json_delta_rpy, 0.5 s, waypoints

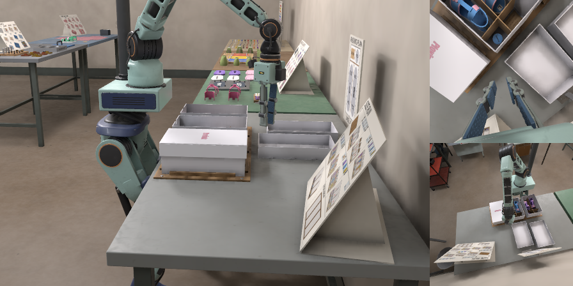R 480 -246 144, -1 0 -100, 53 85 -1, 30. Base. Camera 448 -1792 524, -8 95 -29, 100 9 0

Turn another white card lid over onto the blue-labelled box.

{"arm": {"position": {"x": 106.5, "y": 44.0, "z": -61.8}, "rotation": {"roll": 0.3, "pitch": -0.5, "yaw": 32.2}}}
